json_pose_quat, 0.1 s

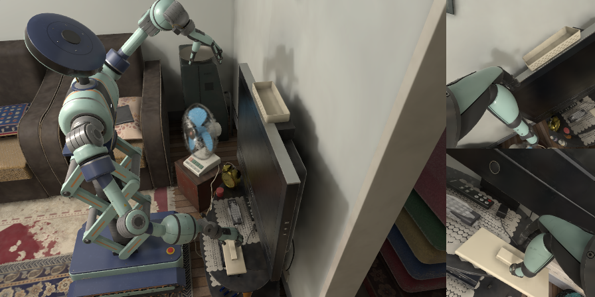R 571 -323 73, 8 7 -99, 100 4 9, 44, tips 15 17 124, 21 76 125, 4 76 126, -12 77 122. L 522 31 812, 0 0 -100, -100 0 0, 96, tips 15 12 123, 21 -106 124, 4 -106 125, -13 -107 122. Camera 415 -1203 1416, 11 75 -65, 99 -15 -1
{"right": {"position": [0.571, -0.323, 0.073], "rotation": [0.006, 0.690, 0.722, 0.055], "gripper": 0.044, "thumb": [0.015, 0.017, 0.124], "index": [0.021, 0.076, 0.125], "middle": [0.004, 0.076, 0.126], "ring": [-0.012, 0.077, 0.122]}, "left": {"position": [0.522, 0.031, 0.812], "rotation": [0.000, 0.708, -0.706, 0.001], "gripper": 0.096, "thumb": [0.015, 0.012, 0.123], "index": [0.021, -0.106, 0.124], "middle": [0.004, -0.106, 0.125], "ring": [-0.013, -0.107, 0.122]}}

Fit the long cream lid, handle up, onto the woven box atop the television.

{"right": {"position": [0.575, -0.325, 0.057]}, "left": {"position": [0.522, 0.031, 0.811]}}
